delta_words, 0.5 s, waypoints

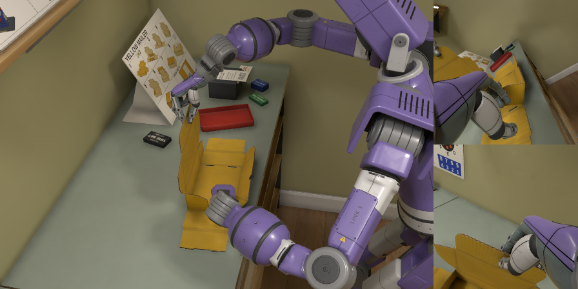R -121 854 1223, -1 96 -27, -99 3 15, 0, tips 14 37 124, 23 50 125, 7 50 125, -10 43 56. L -14 1046 1040, -7 96 26, -3 26 -97, 38, tips 15 -20 124, 24 -73 126, 6 -73 125, -10 -40 66. Base. Camera 1921, -2 61 79, 100 4 0

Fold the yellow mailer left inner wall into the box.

R right 16 down 4 near 2 tipaway 1 cw 1 tipleft 3t503524490i498489495m498489494r500500500 L down 1 tipaway 0 open 1t500500500i500499499r500500500 B500500500
